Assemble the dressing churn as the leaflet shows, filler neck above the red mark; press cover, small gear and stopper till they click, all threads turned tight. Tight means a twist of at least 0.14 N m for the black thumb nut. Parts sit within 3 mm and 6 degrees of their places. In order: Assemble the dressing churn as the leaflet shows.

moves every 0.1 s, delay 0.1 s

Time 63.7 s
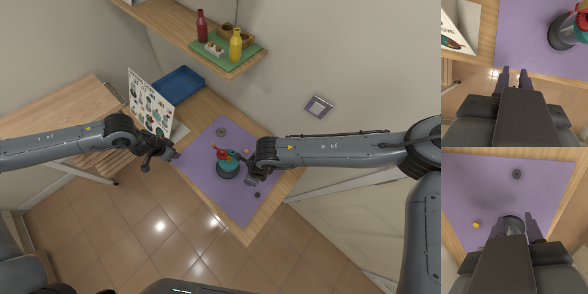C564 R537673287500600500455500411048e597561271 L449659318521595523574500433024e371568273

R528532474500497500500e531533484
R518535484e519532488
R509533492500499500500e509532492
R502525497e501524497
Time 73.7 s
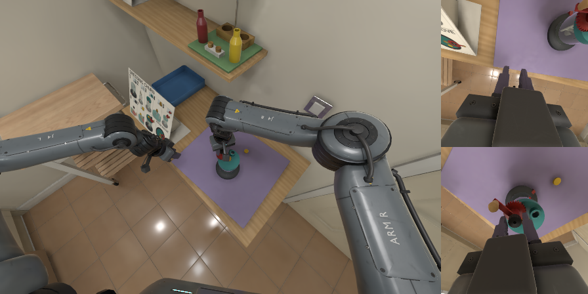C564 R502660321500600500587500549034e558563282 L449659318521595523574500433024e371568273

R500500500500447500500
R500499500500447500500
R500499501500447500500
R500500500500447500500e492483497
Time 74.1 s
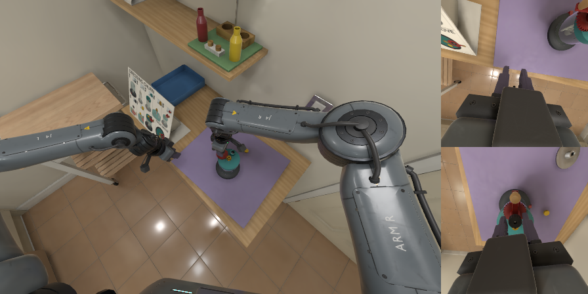C564 R502659321500600500525500597034e554555281 L449658318521595523574500433024e371568273

R500500499500447500500
R500500500500448500500
R500501500500448500500e497495499
R500500500500447501500e501499500
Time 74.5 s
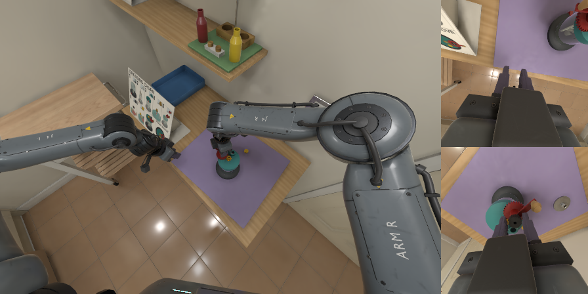C564 R502659321500600500456500590034e551550280 L449659318521595523574500433024e371568273

R500500500500447500500e502501500
R500500500500447500500e501501500
R500500500500447500500e500500500
R501500501500447500500e500499500
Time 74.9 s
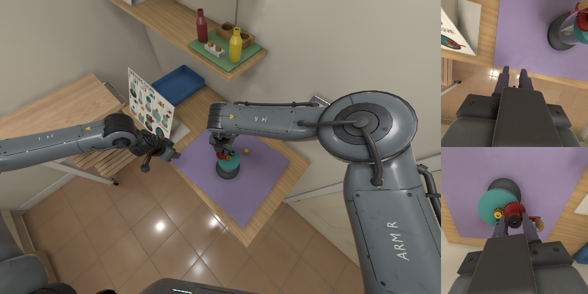C564 R501659321500600500402500521034e552550280 L449659318521595523574500433024e371568273

R500500500500448500500e500500500
R500500500500447500500e501500500
R500500500500447500500e500500500
R500500500500447500500e500499500
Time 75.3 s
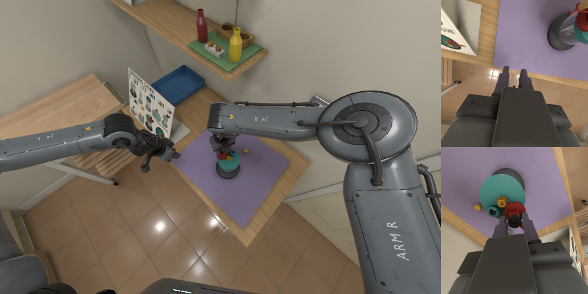C564 R502659321500600500412500452034e552550280 L449659318521595523574500433024e371568273

R500500500500447500500e500500500
R500500500500449500500e501501500
R500500500500457500500e501501500
R500500500500468500500
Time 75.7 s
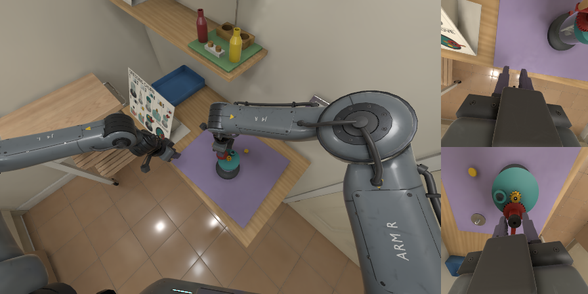C564 R502659321500600500480500402034e552550280 L449659318521595523574500433024e371568273

R500500500500483500500e501500500
hold
R500500500500499500500
R500500500500500500484
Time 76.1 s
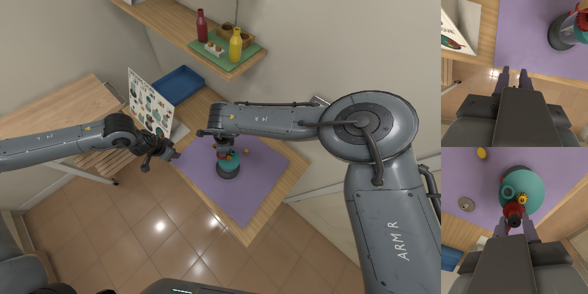C564 R502659321500600500502500400034e552550280 L449659318521595523574500433024e371568273

hold
hold
hold
hold
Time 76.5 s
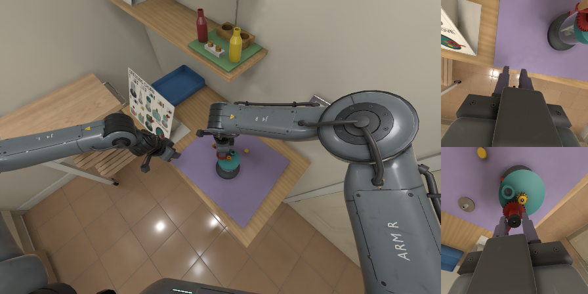C564 R502659321500600500502500400026e552550280 L449659318521595523574500433024e371568273

hold
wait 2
R500500500500513500500
R500500500500528500500
R500500500500540500500
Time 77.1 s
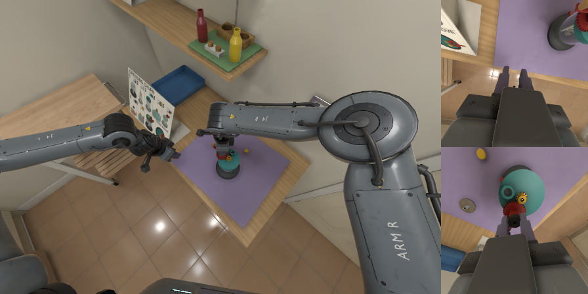C564 R502659321500600500494500400026e552551280 L449659318521595523574500433024e371568273

R500500500500549500500
R500500500500552500500
R500500500500553500500
R500500499500553500500
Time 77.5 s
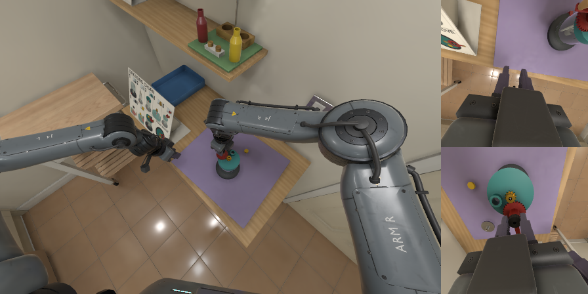C564 R502659321500600500425500434026e556559282 L449659318521595523574500433024e371568273

R500500499500553500500
R500500499500553500500e504510501
R500500499500553500500e500502500
R500500499500553500500e500499500
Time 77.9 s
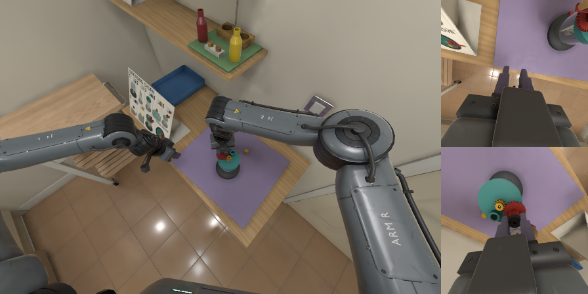C564 R502660321500600500400500509026e558563282 L449659318521595523574500433024e371568273

R500500499500552500500e500501500
R500500500500552500500e499499500
R500500499500553500500e500499500
R500500500500553500500e500501500
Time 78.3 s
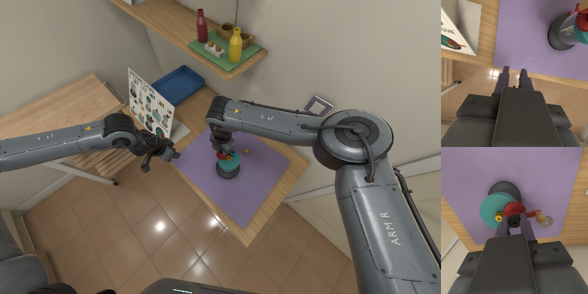C564 R502660321500600500430500571026e558563282 L449659318521595523574500433024e371568273

R500500500500553500500e500500500
R500500500500553500500e500501500
R500500500500553500500e501499500
R500500500500553500500e500501500
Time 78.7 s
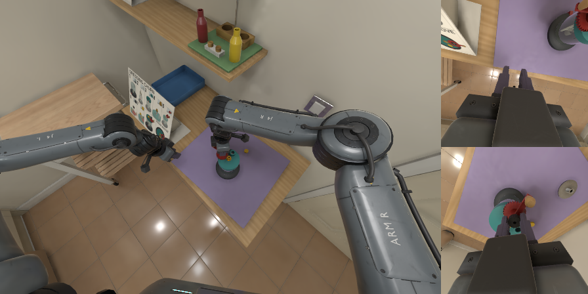C564 R502660321500600500513500599026e558563282 L449659318521595523574500433024e371568273

R500500500500553500500e500500500
R500500500500553500500e501499500
R500500500500553500500e501501500
R500500500500553500500 L500500500
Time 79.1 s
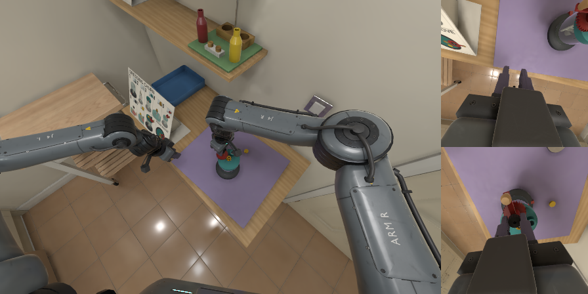C564 R502660321500600500574500567026e558563282 L449659318521595523574500433024e371568273

R500499500500552500500
R500499500500543500500
R500499500500532500510
R500499500500517500509e501502500
